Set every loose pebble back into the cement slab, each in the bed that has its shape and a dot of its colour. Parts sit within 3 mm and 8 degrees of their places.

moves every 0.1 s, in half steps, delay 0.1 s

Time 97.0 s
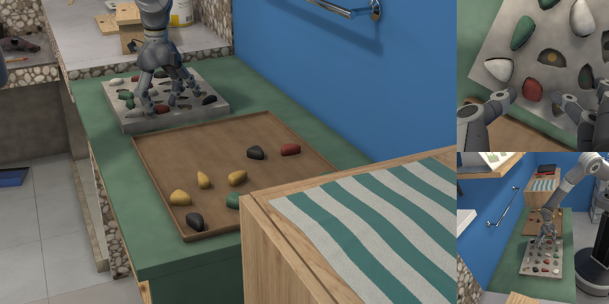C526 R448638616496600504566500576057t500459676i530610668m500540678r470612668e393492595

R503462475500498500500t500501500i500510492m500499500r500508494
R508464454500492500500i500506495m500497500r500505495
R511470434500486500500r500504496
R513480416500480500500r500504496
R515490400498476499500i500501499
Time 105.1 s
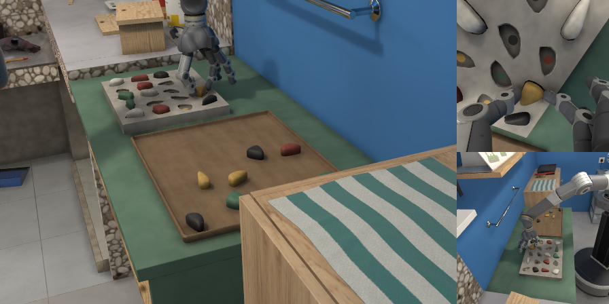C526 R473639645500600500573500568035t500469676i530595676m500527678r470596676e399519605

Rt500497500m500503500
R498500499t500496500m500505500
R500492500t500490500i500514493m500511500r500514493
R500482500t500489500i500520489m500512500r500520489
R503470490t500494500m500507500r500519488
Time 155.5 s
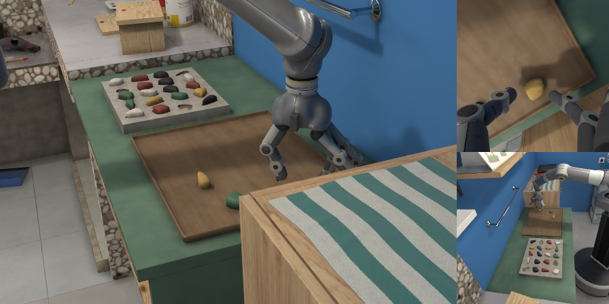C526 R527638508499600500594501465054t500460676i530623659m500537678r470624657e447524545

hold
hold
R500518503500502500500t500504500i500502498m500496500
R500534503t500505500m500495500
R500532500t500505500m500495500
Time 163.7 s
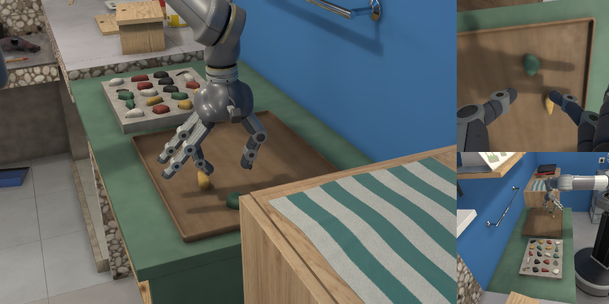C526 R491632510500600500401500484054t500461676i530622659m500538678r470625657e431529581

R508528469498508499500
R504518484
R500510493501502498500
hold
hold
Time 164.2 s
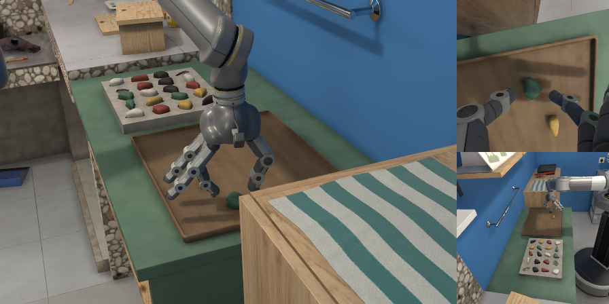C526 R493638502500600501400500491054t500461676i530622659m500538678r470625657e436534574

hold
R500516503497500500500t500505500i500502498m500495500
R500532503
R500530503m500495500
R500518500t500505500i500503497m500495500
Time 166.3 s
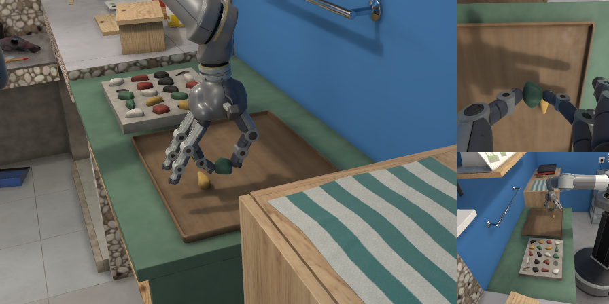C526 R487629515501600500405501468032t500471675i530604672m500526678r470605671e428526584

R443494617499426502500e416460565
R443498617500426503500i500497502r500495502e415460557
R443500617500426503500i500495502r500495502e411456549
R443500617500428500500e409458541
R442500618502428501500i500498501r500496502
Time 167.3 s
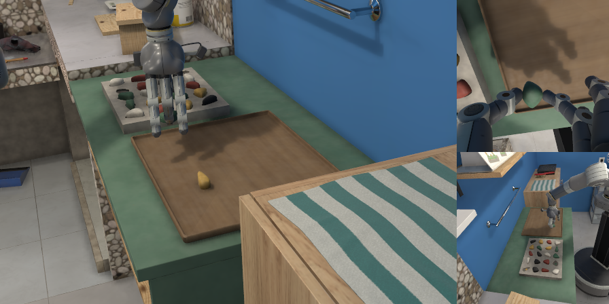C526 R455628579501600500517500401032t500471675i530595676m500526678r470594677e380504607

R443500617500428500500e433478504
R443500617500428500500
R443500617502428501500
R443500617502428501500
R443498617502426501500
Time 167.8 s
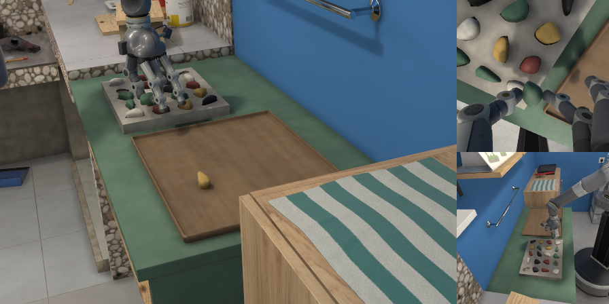C526 R439629612500600501576500435032t500471675i530595676m500526678r470594677e363498608

R443500617502426501500e464502502
R445502618502428501500e469508505
R444504615500428500500
R447506607501430498500
R452510598502436501500
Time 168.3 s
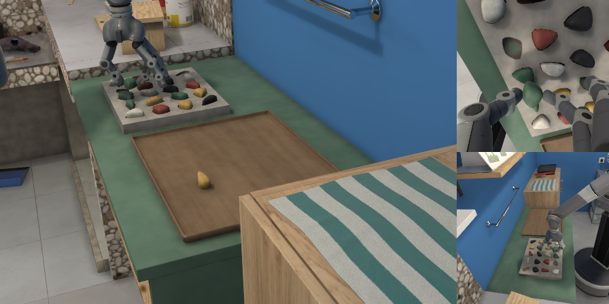C526 R423629644500600500600500501032t500471675i530595676m500526678r470594677e354499609

R460514580502448501500
R472516559502460501500
R483514534503476500500
R493510517503490500500
R496516505502496501500
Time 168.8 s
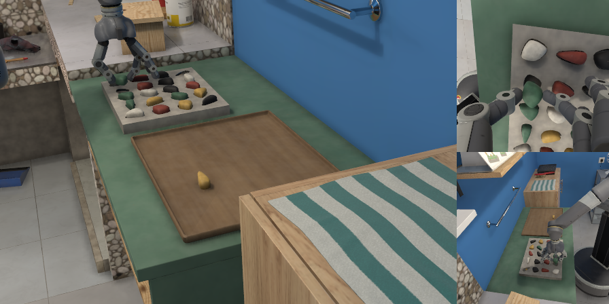C526 R415633660500600501592500539032t500471675i530595676m500526678r470594677e353504611

R500524500
R503522500
R500514500
R500506500
hold
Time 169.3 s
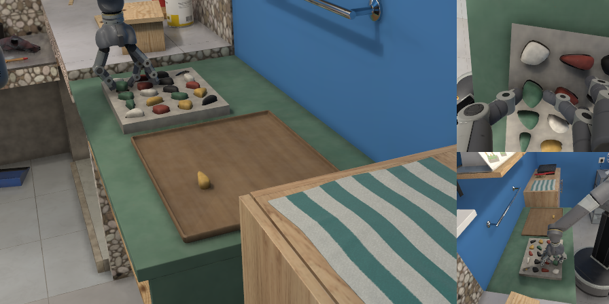C526 R415638661499600501592501540032t500471675i530595676m500526678r470594677e355507612

hold
hold
R500500497498500499500
R504502495497500498500
hold
R501500498
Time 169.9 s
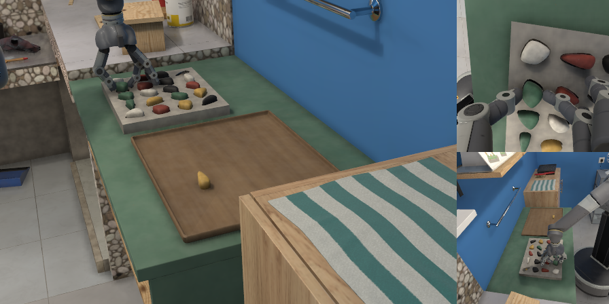C526 R415638660500600500592500540032t500471675i530595676m500526678r470594677e354507613

hold
hold
R500504500500502500500t500505499m500492498
R501508498t500502499m500497499
R501506498501502498500t500499500m500501500
Rt500498500m500502500
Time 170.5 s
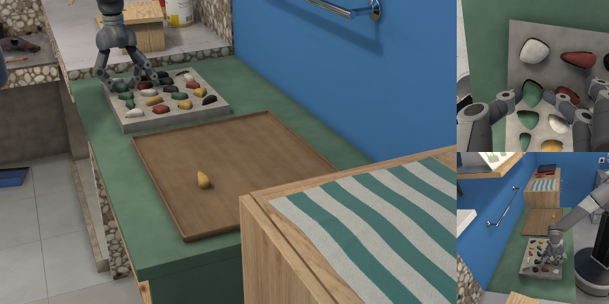C526 R415639660500600499592500539032t500471675i530595676m500526678r470594677e354508613

Rt500497500m500503500
R500500500
R500492500t500497500m500502500
R500482497t500497500
R504470488t500499500i500513493m500502500r500514493e494480491
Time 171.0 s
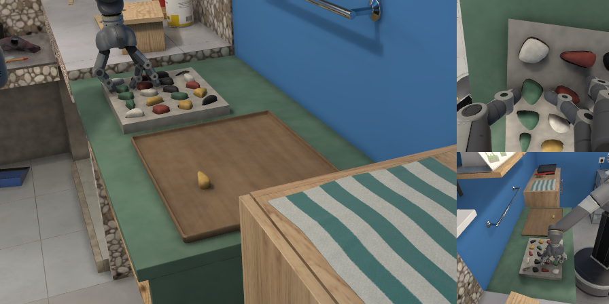C526 R415639660501600500592499538039t500468675i530595676m500530678r470594677e354508613

R511462474i500518490r500519489e498470486
R525462449499502502500i500519489r500522486e506462482
R535470424497504500500t500500501i500516489r500515489
R544482401497504500500i500511491r500512491
R552490387497504500500r500507494
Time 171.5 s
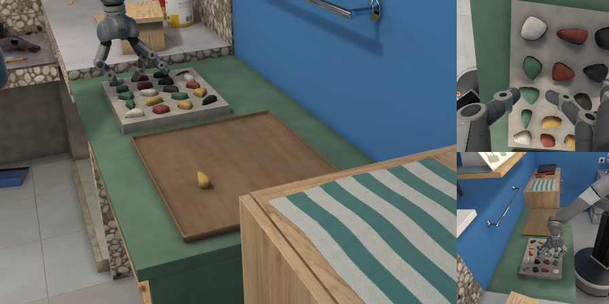C526 R420630649501600500593499537042t500467675i530616664m500532678r470617663e354499608

R554496381496506499500i500505496r500504496
R555498379496506499500i500503497r500502498
R554500381496504499500e546478481
R554500381496504499500i500505496
R555500379494506498500i500505496
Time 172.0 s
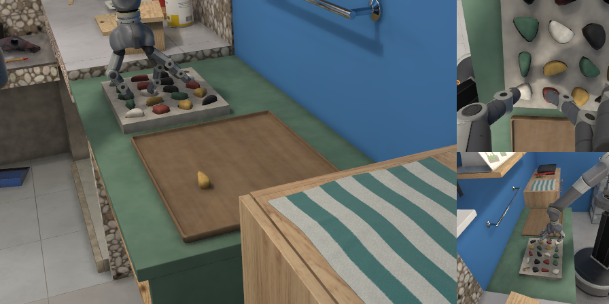C526 R435629617501600498594500533042t500467676i530619662m500532678r470625657e367489602

R554500381496506499500i500508493
R554500381497506498500i500504496
R555500379497506498500
R552498380496504499500e564496469
R552498380496504499500e564502469
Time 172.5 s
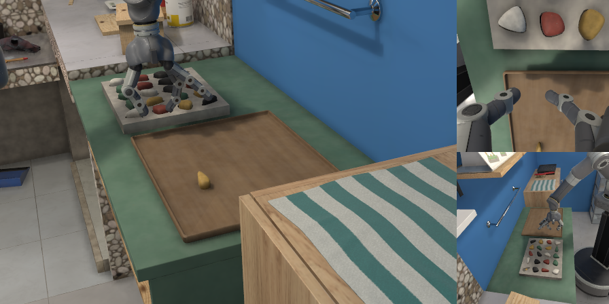C526 R450629584502600494596499528042t500467676i530624657m500532678r470625657e384484593

R554500381496506499500
R554502381496506499500
R555504379497504498500
R554506381497504498500
R551512389496506499500
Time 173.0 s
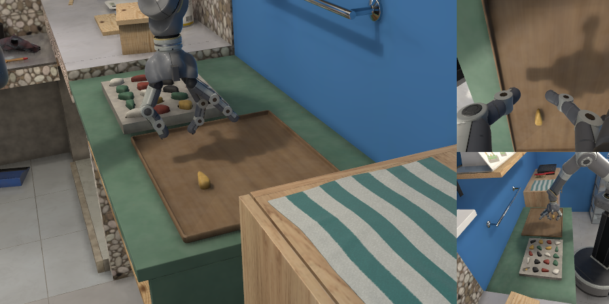C526 R465629551502600491597500524042t500467676i530625657m500532678r470625657e404485582

R545522399496506499500e564530462
R536530420e555532468
R526532440497502498500t500499500
R516526464
R507518483
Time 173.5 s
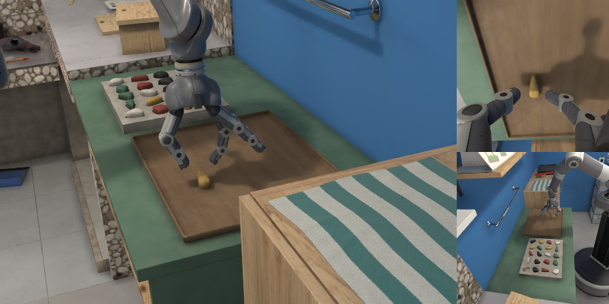C526 R476635526502599488598500520042t500467676i530625657m500532678r470625657e421493572

R502510494
hold
hold
hold
R498516499500492500500t500506500m500495500
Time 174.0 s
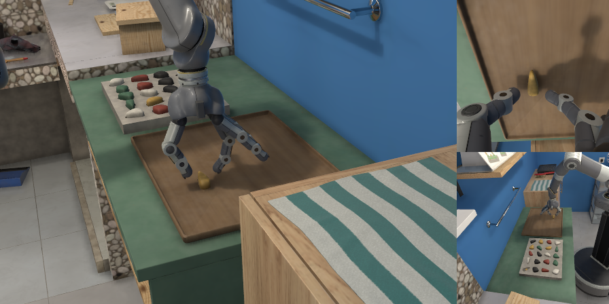C526 R477638524503599488598500520042t500466676i530625657m500532678r470625657e423495570

R500532497500484500500
R500530497500488500500t500506500m500495500
R500518500t500506500m500495500
R500508500t500506500m500495500
Rt500506500m500495500
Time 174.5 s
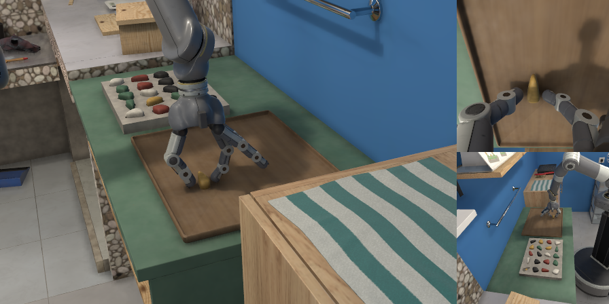C526 R477644523503599488596500528030t500472676i530625657m500526678r470625657e426497568

Rt500506500m500495500
Rt500506500m500495500
Rt500503500m500495500
Rt500502499i500499501m500496499r500499501
R500498500t500505498i500495505m500492497r500495504
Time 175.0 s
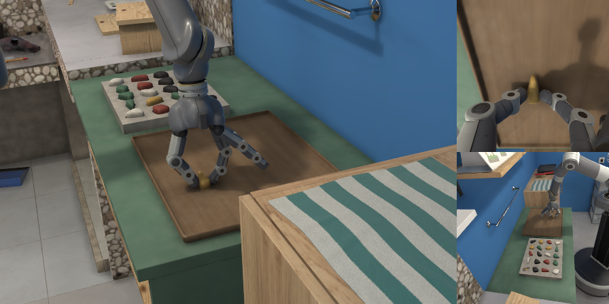C526 R477644523504599488596500528019t500479677i530625657m500521679r470625657e427497568

R500496500t500508497i500493506m500488495r500493506
R500486500t500508497i500493506r500492506
R499474502t500509497i500492506m500488496r500492506
R498456513500498500500i500492506r500492506
R496446529500494500500i500492506r500492505
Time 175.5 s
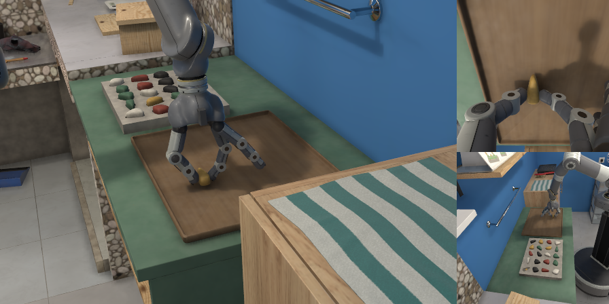C526 R477641523504599488596500528017t500479676i530617664m500520678r470616664e425495568

R493448554500484500500i500492505r500492505
R491458577500476500500i500492505r500492505
R488474602499466502500i500493504m500487495r500492505e445480542
R486486618499458502500i500493504r500492505e447488546
R486494626500456500500r500491504e451492541
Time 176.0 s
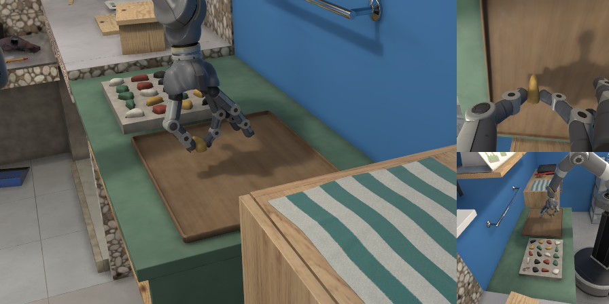C526 R475629541506599489589499545017t500480676i530605672m500520678r470604672e412486575

R485498627500454500500i500495502e456496537
R486500626502454501500e460502535
R488500627502456501500i500497501r500499501e464504533
R486502626500456500500i500496501
R486500626500456500500
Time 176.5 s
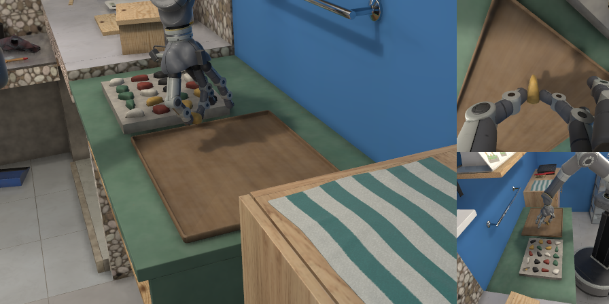C526 R471628575509599493562500578017t500480676i530597675m500520678r470595676e400485586

R486500626502454501500
R486498626503454500500
R486500626501456498500
R486500626501456498500e479526529
R486500626502456501500
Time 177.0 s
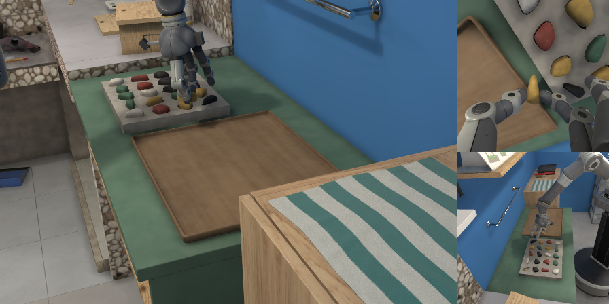C526 R467628610512599497524500597017t500480676i530594676m500520678r470595676e393489593

R487500624502456501500
R489498625501454498500
R486500626501454498500
R485500624503456500500
R487500624503456500500e506552526
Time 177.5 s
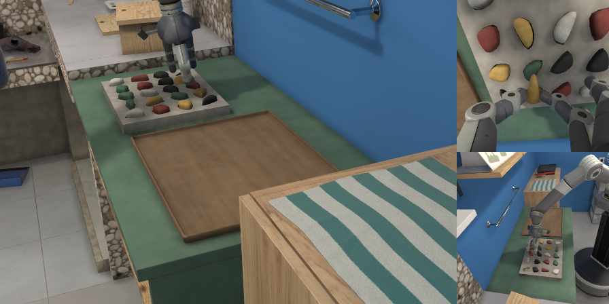C526 R463628645512599502480500598017t500480676i530594676m500520678r470595676e391499600

R490500623502454501500e507564527
R487502624502456501500e514574525
R489506608503462500500e519574518
R491510592503466500500
R494512577503470500500
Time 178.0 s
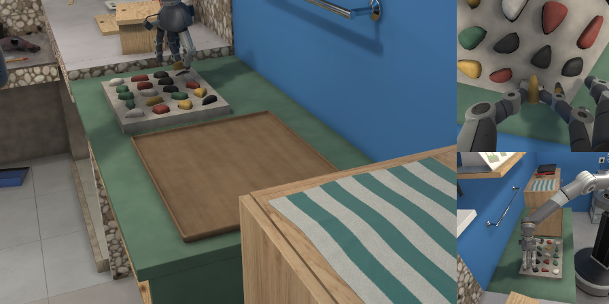C526 R459629678509599506443500582017t500480676i530594676m500520678r470595676e394517607

R497516566503474500500
R497516549503480500500
R499512529503488500500
R501512513
R499520504
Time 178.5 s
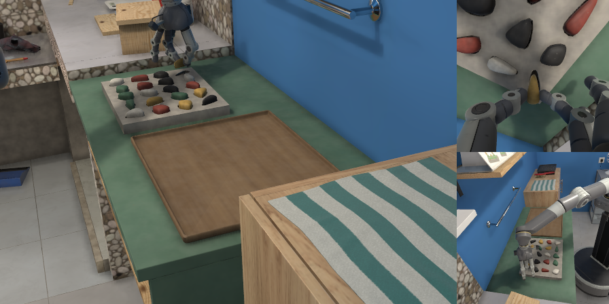C526 R458633694507599509426500568017t500480676i530594676m500520678r470595676e399539609

R500522503
R502518501
R500510500
R500504500
hold
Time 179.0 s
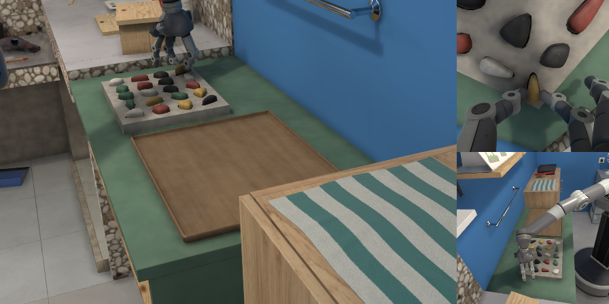C526 R458638694508599509426499567017t500480676i530594676m500520678r470595676e400543608

hold
hold
R501504498498498499500t500504499m500494498
R501508498t500501500m500499500
Rt500498500m500501500
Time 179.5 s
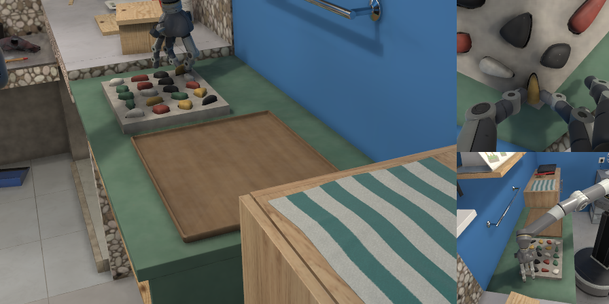C526 R458638694508599509426500567018t500479676i530594676m500520678r470595676e400544608

R500502500t500497500m500502500
R500502500t500496500m500503500
R500500500t500490500i500509496m500508500r500509496
R501492498t500480499i500519490m500516499r500517491
R498480499t500474499i500518490m500517500r500521487
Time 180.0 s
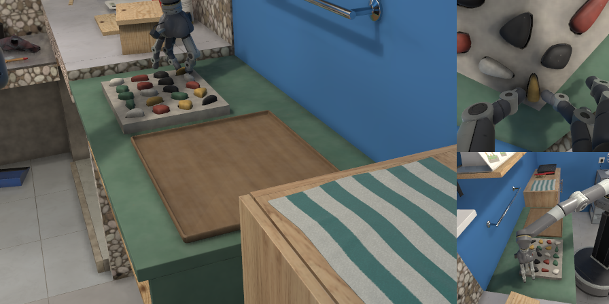C526 R458639694508599509426500567030t500473676i530599674m500527679r470600674e400545608

R492464494t500485500i500516490m500512500r500518487
R482452487t500494500i500512491r500512491
R467448474t500501500i500510492r500508493
R455450460497500500500i500507494r500505496
R440456450495500504500
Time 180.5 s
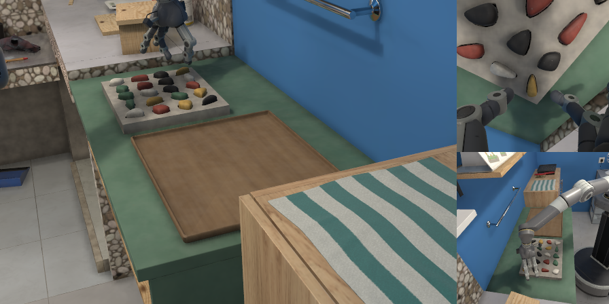C526 R453628690508599509426500567062t500456676i530621659m500541678r470622660e395526609

R433464442495500504500r500504496
R427470437495500504500r500502498e446408483
R423472435494500505500
R423474435r500503497
R423476435493502503500
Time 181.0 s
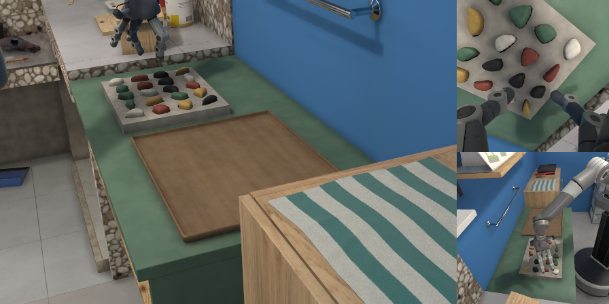C526 R434619673505600506425500566061t500456676i530624657m500541678r470622659e381498604

R423474435492502504500
R424474438494500505500
R428476439494500505500
R433476442494502505500
R447480454e467466474
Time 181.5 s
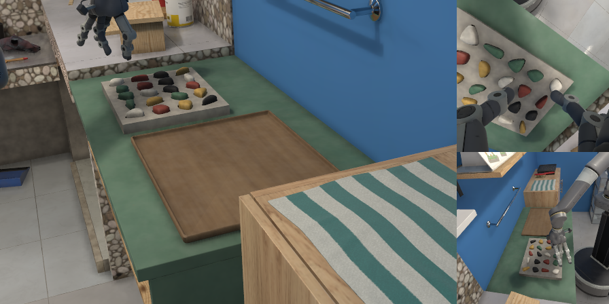C526 R413612656502600503426500567061t500456676i530624657m500541678r470622659e370480594

R459484468495500504500
R475490480
R488494489
hold
R497498500
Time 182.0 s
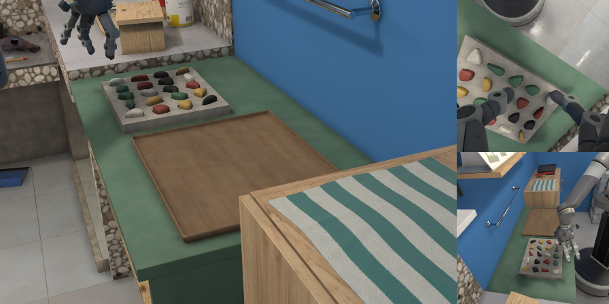C526 R405609649500600500426500567061t500456676i530624657m500541678r470622659e364473588

hold
hold
R500500456t500498500m500503500
R495500410t500496500m500505500
R485498393
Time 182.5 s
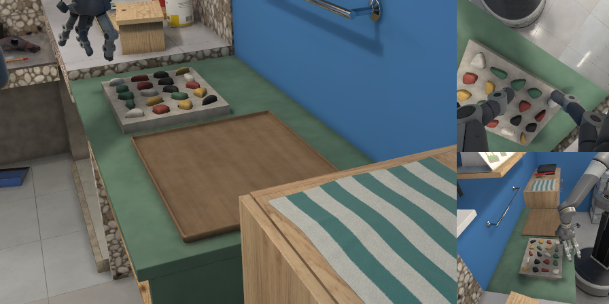C526 R405609643500600500426500567063t500456676i530624657m500542678r470622659e364471586

R477498405
R482502446
R494502484
hold
hold
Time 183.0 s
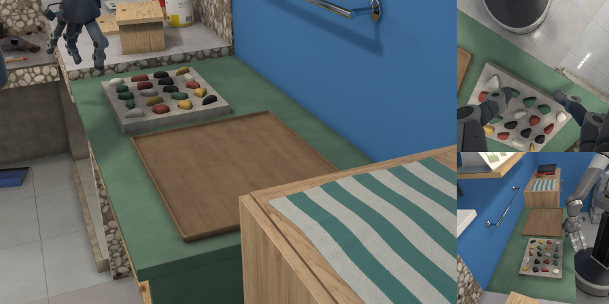C526 R401609627500600501426500567069t500453676i530624657m500546678r470622659e364463576

hold
hold
R500500500
hold
hold
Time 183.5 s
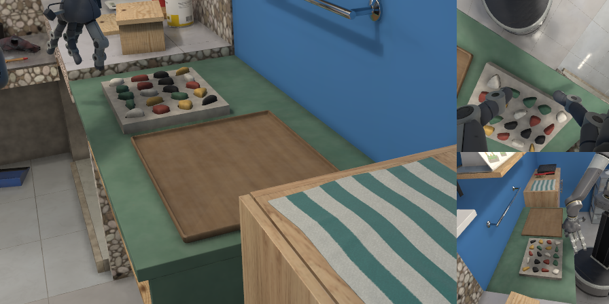C526 R401609627500600500426500567069t500453676i530624657m500546678r470622659e364463576

hold
hold
hold
hold
hold
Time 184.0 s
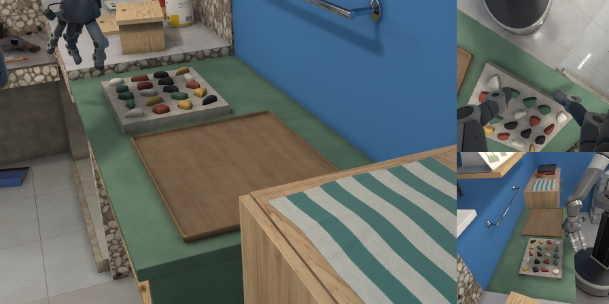C526 R401609627500600500426500567069t500453676i530624657m500546678r470622659e364463576

done
